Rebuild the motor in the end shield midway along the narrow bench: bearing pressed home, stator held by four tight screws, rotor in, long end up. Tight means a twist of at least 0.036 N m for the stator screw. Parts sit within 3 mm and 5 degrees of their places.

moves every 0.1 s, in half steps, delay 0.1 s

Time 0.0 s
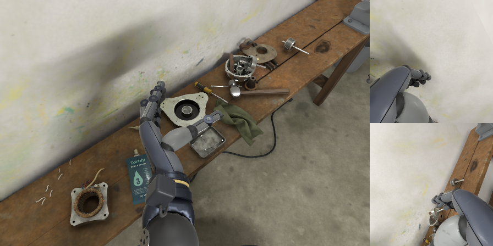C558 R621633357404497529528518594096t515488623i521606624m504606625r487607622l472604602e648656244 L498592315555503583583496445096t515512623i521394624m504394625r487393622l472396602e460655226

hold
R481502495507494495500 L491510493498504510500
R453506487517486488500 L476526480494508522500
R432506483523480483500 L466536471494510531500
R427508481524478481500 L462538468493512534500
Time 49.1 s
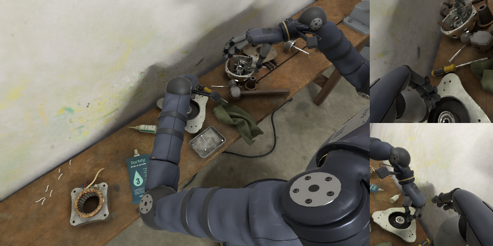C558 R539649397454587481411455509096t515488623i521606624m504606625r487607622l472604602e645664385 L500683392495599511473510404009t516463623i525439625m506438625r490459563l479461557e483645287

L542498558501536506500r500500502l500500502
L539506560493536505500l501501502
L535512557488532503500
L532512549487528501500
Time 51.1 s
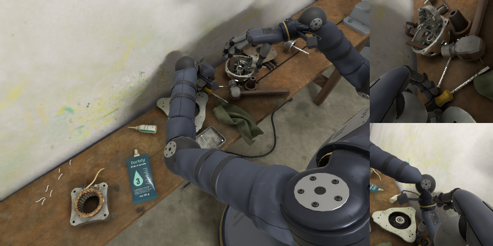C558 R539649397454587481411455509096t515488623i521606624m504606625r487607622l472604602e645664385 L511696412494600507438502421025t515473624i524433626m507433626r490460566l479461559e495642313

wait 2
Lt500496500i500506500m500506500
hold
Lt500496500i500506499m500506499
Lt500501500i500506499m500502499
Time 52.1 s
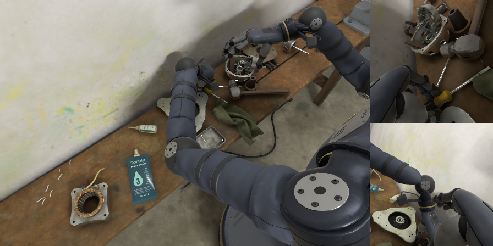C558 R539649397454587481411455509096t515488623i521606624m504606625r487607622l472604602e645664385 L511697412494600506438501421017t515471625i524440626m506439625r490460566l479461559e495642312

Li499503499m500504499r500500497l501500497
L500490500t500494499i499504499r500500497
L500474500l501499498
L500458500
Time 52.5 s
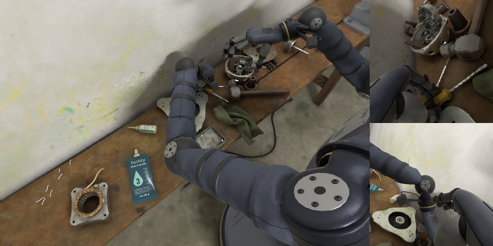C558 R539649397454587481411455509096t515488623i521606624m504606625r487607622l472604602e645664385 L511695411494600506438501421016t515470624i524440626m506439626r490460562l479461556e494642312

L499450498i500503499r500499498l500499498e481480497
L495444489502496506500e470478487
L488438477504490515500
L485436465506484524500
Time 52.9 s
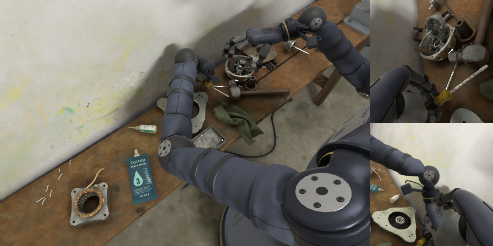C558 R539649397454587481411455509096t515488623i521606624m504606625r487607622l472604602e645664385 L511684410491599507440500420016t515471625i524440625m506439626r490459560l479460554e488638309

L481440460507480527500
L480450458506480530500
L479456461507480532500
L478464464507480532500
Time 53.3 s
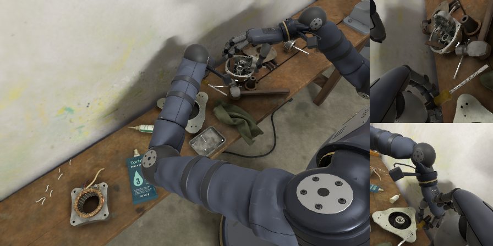C558 R539649397454587481411455509096t515488623i521606624m504606625r487607622l472604602e645664385 L505672402469594510453493412016t515471625i524440625m506439626r490459560l479460554e481635302

L475470467506480530500
L475476472506478530500
L476482473507478532500
L474486474507480532500
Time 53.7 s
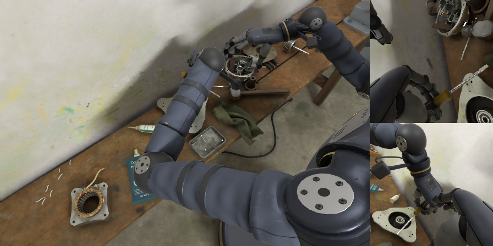C558 R539649397454587481411455509096t515488623i521606624m504606625r487607622l472604602e645664385 L499666395447584508470490405016t515471625i524440625m506439626r490459560l479460554e480634299

L473488477506480530500
L473492479506480530500
L473494479507480532500
L472494480507478532500
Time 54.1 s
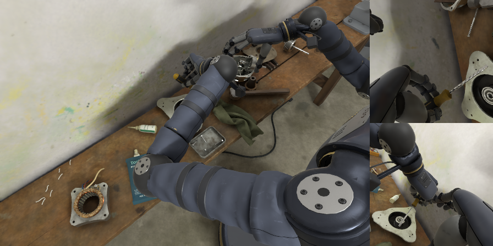C558 R539649397454587481411455509096t515488623i521606624m504606625r487607622l472604602e645664385 L492663389428570503486490401016t515471625i524440625m506439626r490459560l479460554e480635298

L472496481507478532500
L472498481507480532500
L471496482506480530500
L472500481506478530500
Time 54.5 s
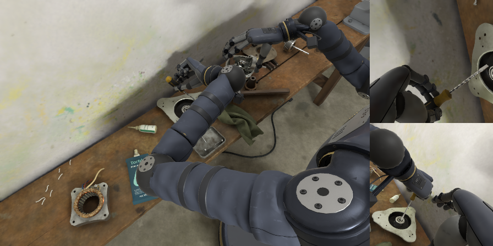C558 R539649397454587481411455509096t515488623i521606624m504606625r487607622l472604602e645664385 L486661385414551494504495400016t515471625i524440625m506439626r490459560l479460554e481637299

L475506482506480530500e509504511
L486516488506486524500
L500522496503492512500
L508522499
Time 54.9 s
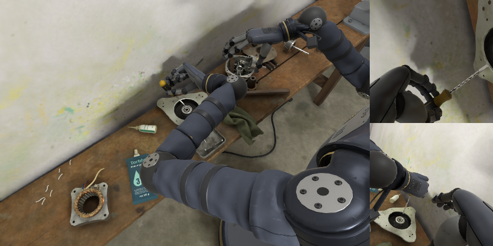C558 R539649397454587481411455509096t515488623i521606624m504606625r487607622l472604602e645664385 L481663382408535484517501401016t515471625i524440625m506439626r490459560l479460554e484639301

hold
hold
L500500500
hold
L501504502t499489497i499504499m500505498r500499499
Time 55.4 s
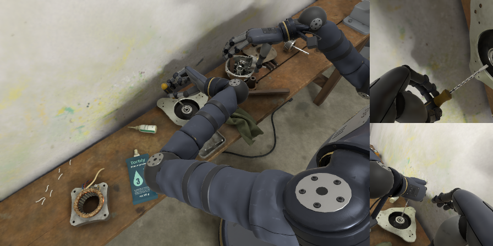C558 R539649397454587481411455509096t515488623i521606624m504606625r487607622l472604602e645664385 L482665382408535484518501402016t515471625i524440625m506439626r490459560l479460554e484639301

L503508501497500499500t500486496i499506498m500506498r500499498l500499498
L505512502496500500500
L505514502496500500500t501486496i499507498m500507497r500499498
L503512501497500499500r500499498l500499499
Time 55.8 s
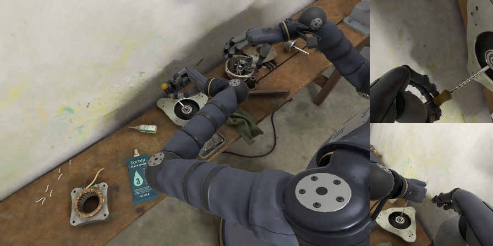C558 R539649397454587481411455509096t515488623i521606624m504606625r487607622l472604602e645664385 L483667382408535483518499402015t514470624i524440625m507439626r490458558l478459552e485640302

hold
hold
hold
L500500500505500502500
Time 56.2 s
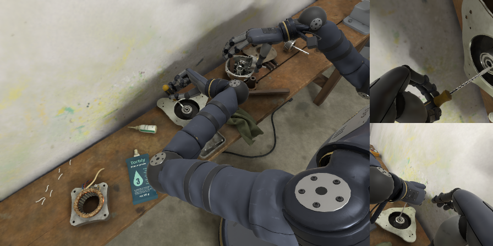C558 R539649397454587481411455509096t515488623i521606624m504606625r487607622l472604602e645664385 L483668382408535483518498402015t514470624i524441625m507439626r490457557l478458551e486640302

L502502499513502505500
hold
hold
hold
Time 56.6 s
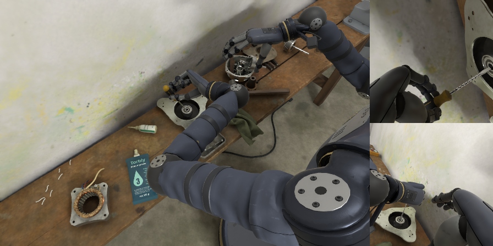C558 R539649397454587481411455509096t515488623i521606624m504606625r487607622l472604602e645664385 L483668382407534486517504401015t514470624i524441625m507439626r490457557l478458551e486641301

hold
L502504499
L504510500
L507512501
L507512501
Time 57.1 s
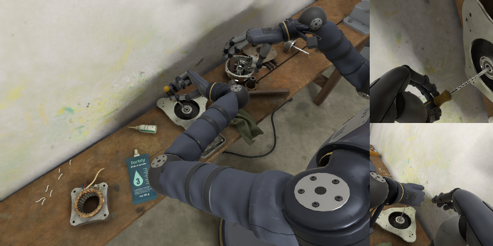C558 R539649397454587481411455509096t515488623i521606624m504606625r487607622l472604602e645664385 L484670382407534485517504402015t514470624i524441625m507439626r490457557l478458551e486642301

L506512499t502486496
L504512500
L497510499501500493500
L488506498504500485500
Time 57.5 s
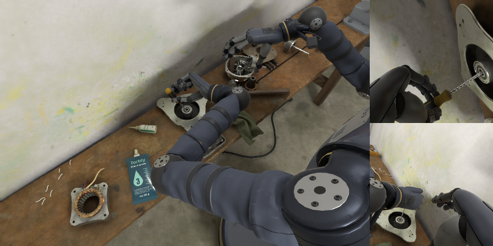C558 R539649397454587481411455509096t515488623i521606624m504606625r487607622l472604602e645664385 L485672382408535485517504402015t515470624i524441625m507439626r490457557l478458551e487643301

L481504497504500479500e483492481
L479504496504500474500e480490478
L480504498505500472500
L477504497505500472500
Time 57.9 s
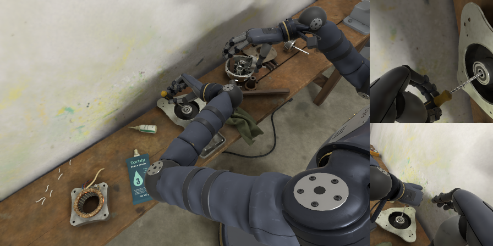C558 R539649397454587481411455509096t515488623i521606624m504606625r487607622l472604602e645664385 L481674382416552487518504402015t515470624i524441625m507439626r490457557l478458551e484642296

L479506496505500472500
L479508496505500472500
L479510496503500472500
L479510496503500472500
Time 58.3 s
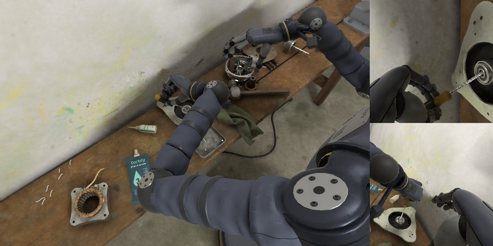C558 R539649397454587481411455509096t515488623i521606624m504606625r487607622l472604602e645664385 L477677381428569489519504402015t515470624i524441625m507439626r490457557l478458551e480641290

L481512495505500472500
L482514494504498474500t503486496i498506498m499507497
L490512498502500484500
hold
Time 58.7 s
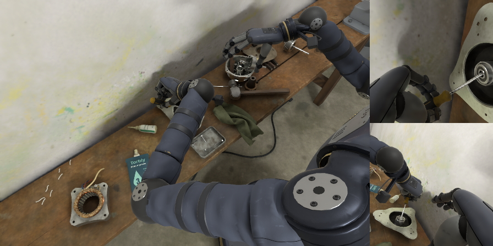C558 R539649397454587481411455509096t515488623i521606624m504606625r487607622l472604602e645664385 L473678380441580491520503402014t514470624i523441625m507439626r490457557l478458551e479640285

L502506499499500498500
hold
hold
L507504501499500507500
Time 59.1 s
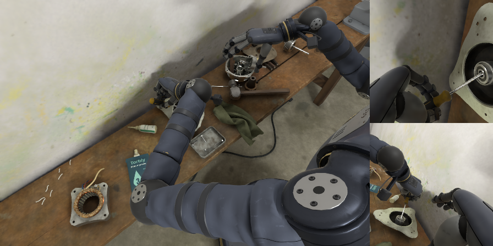C558 R539649397454587481411455509096t515488623i521606624m504606625r487607622l472604602e645664385 L473679380441581491520503402014t514469624i523441625m507439626r490457557l478458551e478640285

L514500503498500516500
L517494504495502519500
L516494502496500521500
L514494503496500521500
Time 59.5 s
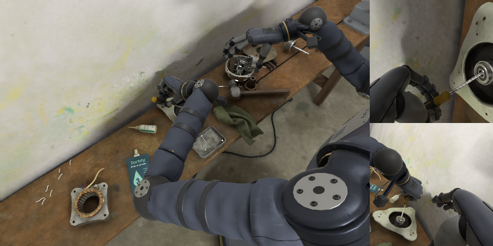C558 R539649397454587481411455509096t515488623i521606624m504606625r487607622l472604602e645664385 L476677381432572489519504402014t515470624i523441625m507439626r490457557l478458551e480641289

L516492502496500521500e508498523
L514492503497500523500
L517492504497500523500
L517494504496500521500
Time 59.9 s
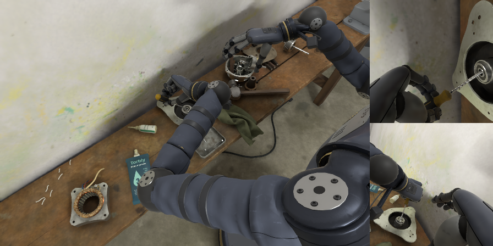C558 R539649397454587481411455509096t515488623i521606624m504606625r487607622l472604602e645664385 L479675381421560488518504402015t515470624i523441625m507439626r490457557l478458551e482641293

L517494504497500519500
L516494502498500520500
L519494503496500521500
L517496504496500521500
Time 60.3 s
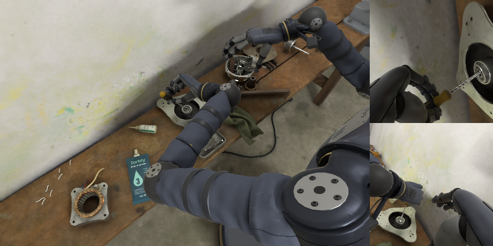C558 R539649397454587481411455509096t515488623i521606624m504606625r487607622l472604602e645664385 L482674382413547486518504402015t515470624i523441625m507439626r490457557l478458551e485642297

L517496504497500519500
L512498502498500512500
hold
hold
